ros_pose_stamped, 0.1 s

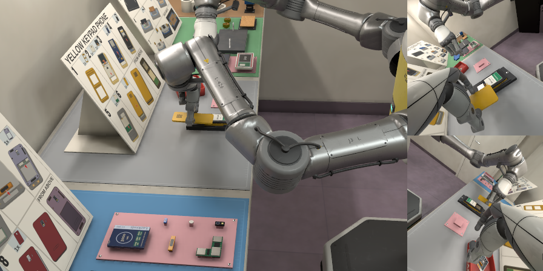R 650 -162 85, -1 0 -100, 0 100 0, 15, tips 16 29 122, 18 73 123, 7 47 80, -11 43 71. L 669 77 54, -3 0 -100, -1 100 0, 24, tips 15 -22 123, 17 -77 124, 7 -48 70, -11 -46 62. Base. Camera 467 1250 740, 13 -84 -53, -99 -13 -4
right_pose: {position: {x: 0.6504, y: -0.1622, z: 0.0848}, orientation: {x: -0.001, y: -1.000, z: 0.000, w: 0.005}}
right_gripper: {position: 0.0150}
right_thumb: {thumb_x: 0.0161, thumb_y: 0.0286, thumb_z: 0.1220}
right_index: {index_x: 0.0175, index_y: 0.0729, index_z: 0.1234}
right_middle: {middle_x: 0.0071, middle_y: 0.0468, middle_z: 0.0802}
right_ring: {ring_x: -0.0107, ring_y: 0.0433, ring_z: 0.0712}
left_pose: {position: {x: 0.6687, y: 0.0771, z: 0.0544}, orientation: {x: 0.003, y: -1.000, z: 0.002, w: 0.016}}
left_gripper: {position: 0.0242}
left_thumb: {thumb_x: 0.0150, thumb_y: -0.0223, thumb_z: 0.1227}
left_index: {index_x: 0.0170, index_y: -0.0770, index_z: 0.1239}
left_middle: {middle_x: 0.0065, middle_y: -0.0484, middle_z: 0.0697}
left_ring: {ring_x: -0.0111, ring_y: -0.0461, ring_z: 0.0616}
base: {forward: 0.0000, left: 0.0000, turn_left: 0.000}

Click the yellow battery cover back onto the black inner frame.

right_pose: {position: {x: 0.6502, y: -0.1621, z: 0.0852}, orientation: {x: -0.001, y: -1.000, z: 0.000, w: 0.004}}
right_thumb: {thumb_x: 0.0157, thumb_y: 0.0286, thumb_z: 0.1219}
right_index: {index_x: 0.0173, index_y: 0.0728, index_z: 0.1233}
right_middle: {middle_x: 0.0071, middle_y: 0.0469, middle_z: 0.0796}
right_ring: {ring_x: -0.0107, ring_y: 0.0435, ring_z: 0.0708}
left_pose: {position: {x: 0.6357, y: 0.0460, z: 0.0561}, orientation: {x: 0.006, y: -1.000, z: 0.008, w: 0.028}}
left_gripper: {position: 0.0092}
left_thumb: {thumb_x: 0.0165, thumb_y: -0.0388, thumb_z: 0.1187}
left_index: {index_x: 0.0196, index_y: -0.0605, index_z: 0.1179}
left_middle: {middle_x: 0.0066, middle_y: -0.0487, middle_z: 0.0688}
left_ring: {ring_x: -0.0111, ring_y: -0.0462, ring_z: 0.0610}
base: {forward: 0.0001, left: 0.0000, turn_left: 0.000}
